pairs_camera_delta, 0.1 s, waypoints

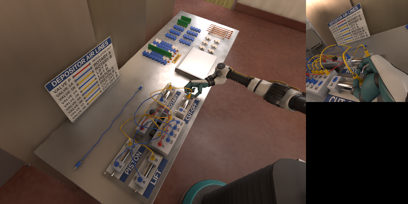R 210 -34 1003, -50 86 -9, -86 -47 20, 2, tips 18 34 106, 21 58 108, 6 45 64, -10 43 57, -22 42 52. Base. Camera 1688, 7 -58 -81

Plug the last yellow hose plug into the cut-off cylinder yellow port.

position x=+0 y=+9 z=+7 rotation rx=+0.7 ry=-0.4 rz=+0.9 grip=-2 thumb thumb_x=+2 thumb_y=+20 thumb_z=-12 index index_x=+2 index_y=-20 index_z=-14 middle middle_x=+0 middle_y=+0 middle_z=-1 ring ring_x=-1 ring_y=+1 ring_z=-1 little little_x=+1 little_y=+0 little_z=-1 | base forward=+0 left=+0 turn_left=+0.0
